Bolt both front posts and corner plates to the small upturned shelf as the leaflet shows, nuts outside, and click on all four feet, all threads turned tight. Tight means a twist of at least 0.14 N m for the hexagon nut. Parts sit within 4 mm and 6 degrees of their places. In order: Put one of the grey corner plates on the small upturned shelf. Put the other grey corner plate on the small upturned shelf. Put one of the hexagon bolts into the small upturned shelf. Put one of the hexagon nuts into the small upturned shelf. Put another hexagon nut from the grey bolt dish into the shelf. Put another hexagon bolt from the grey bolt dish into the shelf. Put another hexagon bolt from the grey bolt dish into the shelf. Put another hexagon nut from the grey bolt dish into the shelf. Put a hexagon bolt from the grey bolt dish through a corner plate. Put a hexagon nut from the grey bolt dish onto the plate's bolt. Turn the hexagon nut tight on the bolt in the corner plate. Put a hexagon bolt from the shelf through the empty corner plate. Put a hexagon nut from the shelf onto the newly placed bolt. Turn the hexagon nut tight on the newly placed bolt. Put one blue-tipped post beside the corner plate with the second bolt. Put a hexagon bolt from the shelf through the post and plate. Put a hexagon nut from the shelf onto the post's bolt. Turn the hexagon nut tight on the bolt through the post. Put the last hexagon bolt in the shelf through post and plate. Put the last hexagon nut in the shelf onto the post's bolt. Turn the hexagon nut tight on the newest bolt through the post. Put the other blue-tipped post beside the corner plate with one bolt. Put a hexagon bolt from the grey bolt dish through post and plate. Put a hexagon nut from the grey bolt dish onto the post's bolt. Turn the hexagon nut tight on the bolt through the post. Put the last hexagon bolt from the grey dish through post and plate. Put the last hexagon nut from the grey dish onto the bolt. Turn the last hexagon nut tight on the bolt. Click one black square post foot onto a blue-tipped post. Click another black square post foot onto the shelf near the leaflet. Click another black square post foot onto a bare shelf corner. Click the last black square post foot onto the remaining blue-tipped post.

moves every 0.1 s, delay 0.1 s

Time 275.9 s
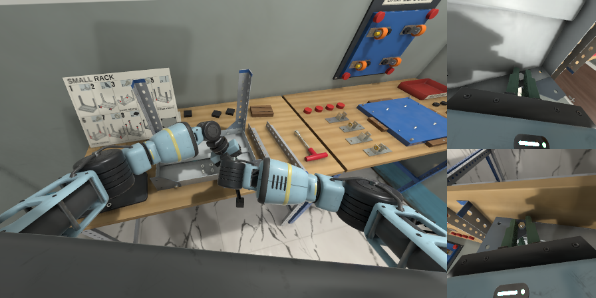C549 R517641337528581551412543481018e576589287 L517642343555581479584447516012e432583302 E505549

R501502501496500515500
R500503500492500533500e546506485
R499504500490499546500
R498504499488500553500
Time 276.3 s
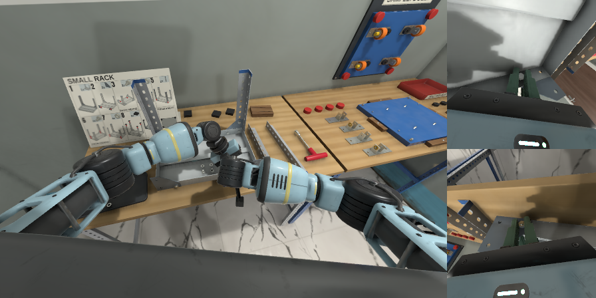C549 R517641337516586548406528480012e582590285 L517643343555581479584447516012e432583303 E505549

R497504499488500551500e552514461
R498503499490500543500e537511467
R498502500494501525500
R499502500498501506510
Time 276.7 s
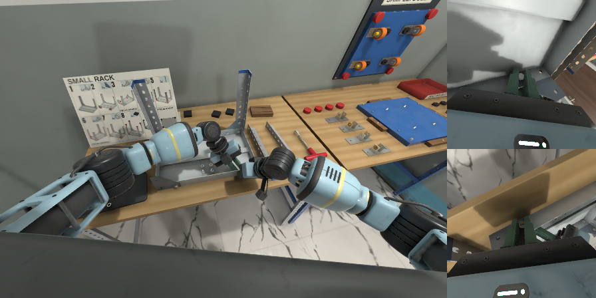C549 R516640337453581534412457480012e603595270 L517643343555581479584448516012e432583303 E505549

R499503500503500485506
R500503500507500468500
R502502501510500455500
R503499501511500449500e444484539
